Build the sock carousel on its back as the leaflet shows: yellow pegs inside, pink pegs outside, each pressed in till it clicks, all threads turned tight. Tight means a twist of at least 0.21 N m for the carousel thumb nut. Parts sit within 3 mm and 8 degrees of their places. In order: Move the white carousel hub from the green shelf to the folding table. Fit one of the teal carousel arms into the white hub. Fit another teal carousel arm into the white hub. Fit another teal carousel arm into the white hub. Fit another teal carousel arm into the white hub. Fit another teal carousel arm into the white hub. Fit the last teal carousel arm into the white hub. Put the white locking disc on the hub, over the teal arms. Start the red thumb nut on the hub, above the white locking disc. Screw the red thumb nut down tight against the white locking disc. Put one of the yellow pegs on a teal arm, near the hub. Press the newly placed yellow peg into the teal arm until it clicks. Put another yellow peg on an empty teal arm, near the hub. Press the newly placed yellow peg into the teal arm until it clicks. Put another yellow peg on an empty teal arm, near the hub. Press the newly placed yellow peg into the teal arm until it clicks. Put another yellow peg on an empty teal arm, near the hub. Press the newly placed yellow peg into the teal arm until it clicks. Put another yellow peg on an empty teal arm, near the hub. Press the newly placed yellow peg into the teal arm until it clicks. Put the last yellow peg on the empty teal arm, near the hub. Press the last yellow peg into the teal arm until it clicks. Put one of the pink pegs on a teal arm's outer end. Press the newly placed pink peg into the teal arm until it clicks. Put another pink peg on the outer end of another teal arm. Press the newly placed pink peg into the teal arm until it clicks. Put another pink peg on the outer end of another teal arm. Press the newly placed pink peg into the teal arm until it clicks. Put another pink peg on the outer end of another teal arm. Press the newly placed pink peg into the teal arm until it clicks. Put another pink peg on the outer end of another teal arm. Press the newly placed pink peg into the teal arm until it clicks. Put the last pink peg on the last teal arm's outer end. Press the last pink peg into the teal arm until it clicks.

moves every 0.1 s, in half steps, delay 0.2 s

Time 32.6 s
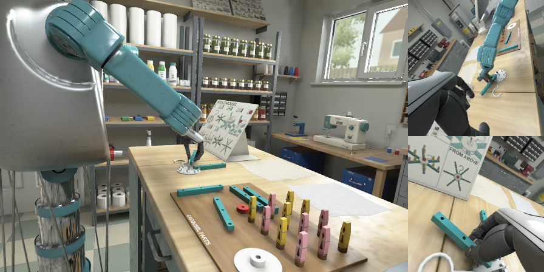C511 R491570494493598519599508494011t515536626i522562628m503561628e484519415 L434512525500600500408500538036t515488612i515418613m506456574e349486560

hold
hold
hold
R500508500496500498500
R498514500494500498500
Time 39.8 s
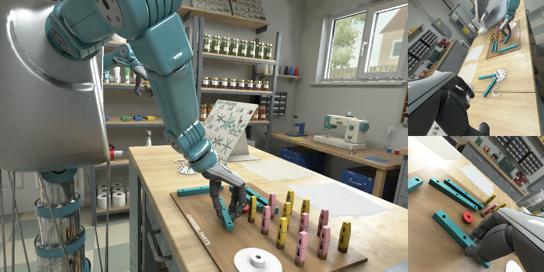C511 R515574383501600500599499517010t515536626i523562628m503561629e475472331 L434512526500600500408500538036t515488612i515418613m506456574e349487561

R502456500
R500436502
R500426500
R496428506500496502500
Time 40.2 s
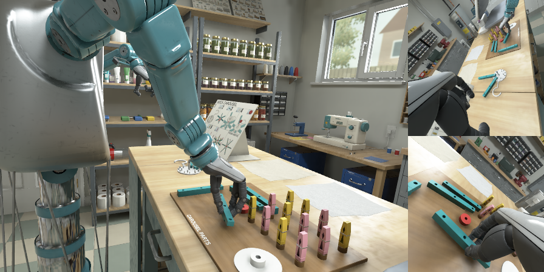C511 R515567383500600500599499517010t515537625i523563628m503561629e472467329 L434512526500600500408500538036t515488612i515418613m506456574e349487561

R484444534500478502500
R468462566500460502500
R457484588502448502500
R451502602502440504500
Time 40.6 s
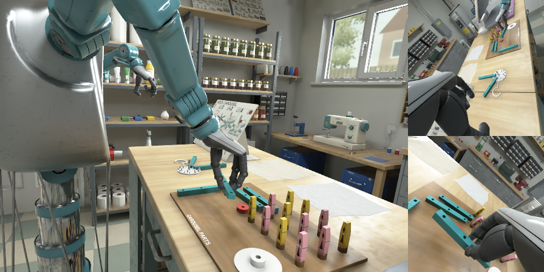C511 R512554388500600500596500528010t515537625i523563628m503561629e469460328 L434512526500600500408500538036t515488612i515418613m506456574e349487561

R449510606502436504500
R451510606502436504500
R451508606500436504500
R449508606500436504500
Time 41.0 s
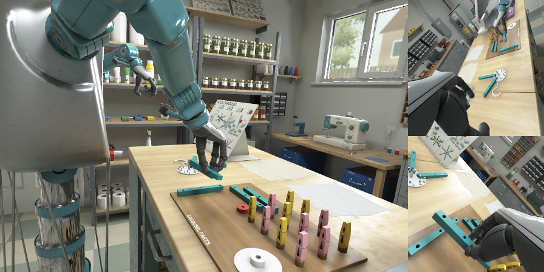C511 R502554410497600500575502566010t515537625i523563628m503561629e476469332 L434512526500600500408500538036t515488612i515418613m506456574e349487561

R449508606500436502500
R451510606500436502500e547586568
R451510606500436502500
R449508606500436502500
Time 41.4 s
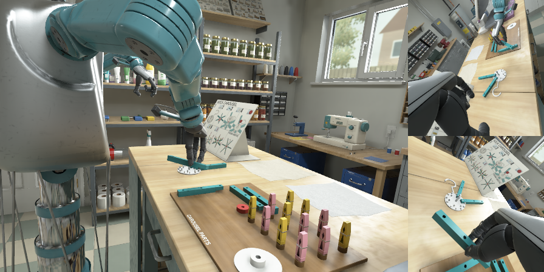C511 R490556433495600498536504593010t515537625i523563628m503561629e486489343 L434512526500600500408500538036t515488612i515418613m506456574e349487561

R447510604498436504500
R449510604498436502500
R453518598498440502500
R459530584498450500500
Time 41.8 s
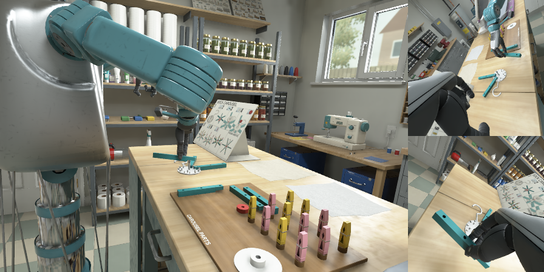C511 R479558456494600494488506599010t515537625i523563628m503561629e494503367 L434512526500600500408500538036t515488612i515418613m506456574e349486561

R474536550500470500500
R492538516
R500540500
R502538498
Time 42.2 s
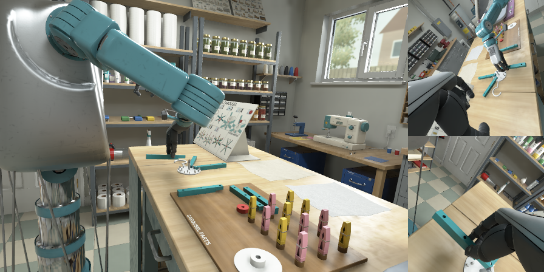C511 R472564470496599491459507591010t515537625i523563628m503561629e495510383 L434512526500600500408500538036t515488612i515418613m506456574e349486561

R500524500
hold
hold
hold
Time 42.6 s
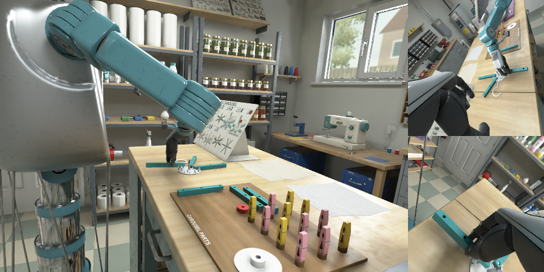C511 R472571470496600491459506591010t515537625i523563628m503561629e494512383 L434512526500600500408500538036t515488612i515418613m506456574e349487561

hold
R502506496510496504500
R502512494518494508500
R502514494514496506500
R502512498
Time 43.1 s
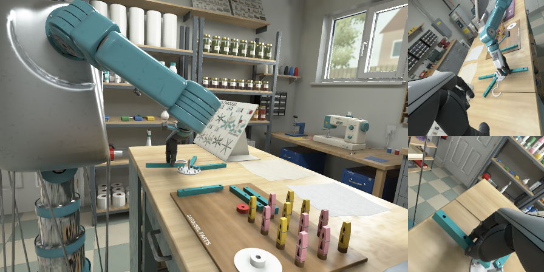C511 R472572470494600496458501591010t515537625i523563628m503561629e493512380 L434512526500600500408500538036t515488612i515418613m506456574e349487561

R500508502504500500500
R496506502506500498500
R498508498512500498500
R500510494516500498500
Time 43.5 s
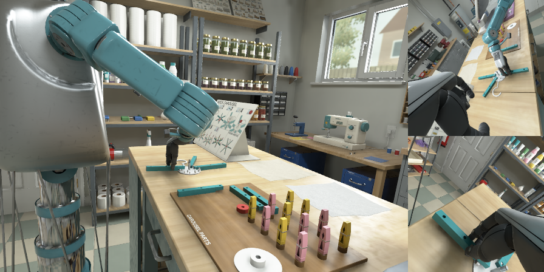C511 R472574470493600502457495590010t515537625i523563628m503561629e492513378 L434512526500600500408500538036t515488612i515418613m506456574e349487561

R502510494516500498500
R500508496512500500500
hold
R502502498
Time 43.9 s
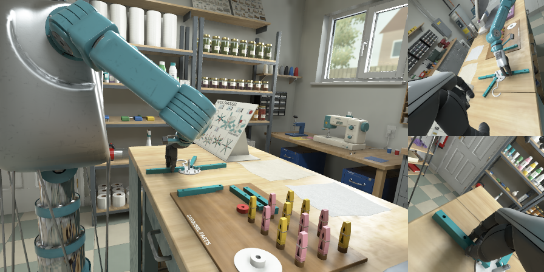C511 R472576469494599512456486589010t515537625i523563628m503561629e490514373 L434512526500600500408500538036t515488612i515418613m506456574e349487561

hold
hold
Rt497502499i499494499m501492497
R500502500500498500500t499501500i500498500m500497499
Rt501500500i500501500m500501500
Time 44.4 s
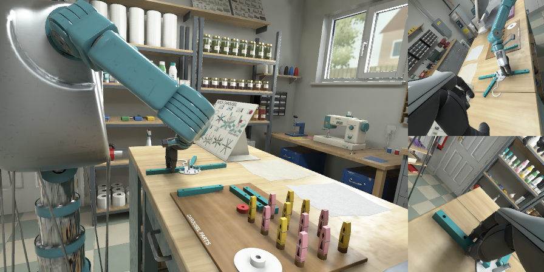C511 R472576469494599514457485589010t515537625i523563628m503561629e490514373 L434512526500600500408500538036t515488612i515418613m506456574e349487561

Rt500501500i500502500m500502500
R498502500500502500500t500500499i500503500m500503500
R498496500t500499499i500503499
R500464500t500495499i500504499m500504499
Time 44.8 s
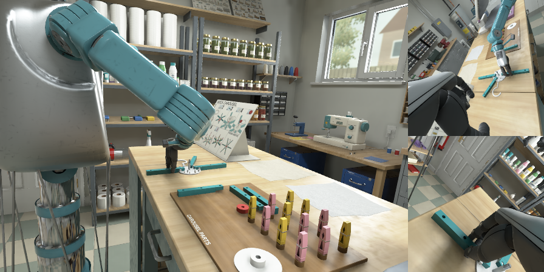C511 R472576469494599514456485589014t515534626i523564628m503563629e490514373 L434512526500600500408500538036t515488612i515418613m506456574e349487561

R504434496t500491499i499505498m500505497e516466488
R520434474498500498500t500493499i499502498m501503497
R538450450496502498500t500497500i499499499m501500498
R551478428494502498500i499498499
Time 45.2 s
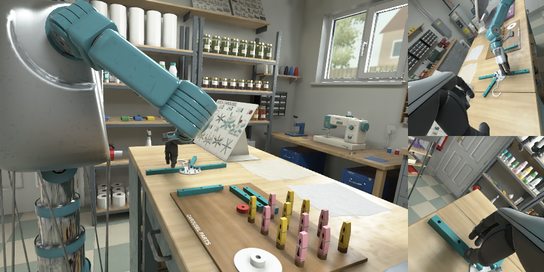C511 R473567468494599514457485589024t515529625i522569627m503567627e492508370 L434512526500600500408500538036t515488612i515418613m506456574e349486560

R561502418492502498500
R563512414492504498500i500499500
R563514412492504496500i500499500
R565514412490502496500
